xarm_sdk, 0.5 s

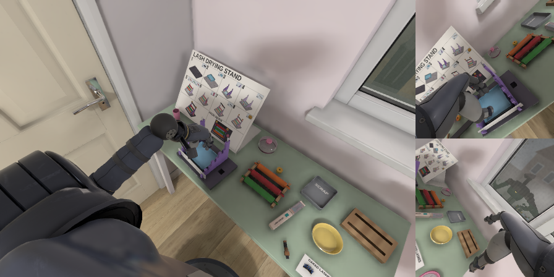R 378 -329 229, 32 12 -94, 88 32 34, 96, tips 15 -12 123, 24 105 125, 7 107 126, -10 40 65, -21 39 60. L 441 284 126, 3 2 -100, -95 33 -2, 32, tips 15 -23 124, 23 -70 125, 7 -70 125, -10 -40 62, -22 -39 57. Base. Head 33 51. Camera 113 41 703, 52 34 -78, 54 -84 0
right.set_servo_cartesian([377.7, -329.1, 228.6, 159.9, 0.0, 110.0])
right.set_gripper_position(850)
right.move_thumb(15.3, -12.1, 123.0)
right.move_index(24.1, 105.0, 124.6)
right.move_middle(6.6, 106.5, 125.6)
right.move_ring(-9.6, 40.1, 65.5)
right.move_little(-21.5, 39.0, 59.6)
left.set_servo_cartesian([440.8, 284.1, 126.2, -178.6, 1.9, -109.0])
left.set_gripper_position(283)
left.move_thumb(15.0, -23.1, 124.2)
left.move_index(23.2, -70.2, 124.9)
left.move_middle(6.6, -69.9, 125.0)
left.move_ring(-10.1, -40.3, 61.5)
left.move_little(-21.5, -39.3, 56.9)
base.move(0.0, 0.0, 0.0)
head.move(33.0, 51.5)

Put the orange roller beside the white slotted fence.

right.set_servo_cartesian([377.9, -329.0, 228.4, 160.0, 0.0, 110.0])
right.move_index(24.1, 105.9, 124.2)
right.move_middle(6.6, 106.7, 125.6)
right.move_ring(-9.6, 40.2, 65.4)
right.move_little(-20.9, 39.0, 59.2)
left.set_servo_cartesian([481.5, 207.7, 197.9, -183.5, 1.1, -106.8])
left.set_gripper_position(286)
left.move_thumb(14.7, -23.2, 124.3)
left.move_index(23.2, -70.3, 124.9)
left.move_middle(6.3, -69.8, 125.0)
left.move_ring(-10.0, -40.9, 66.1)
left.move_little(-21.3, -39.3, 59.9)
head.move(32.8, 51.5)
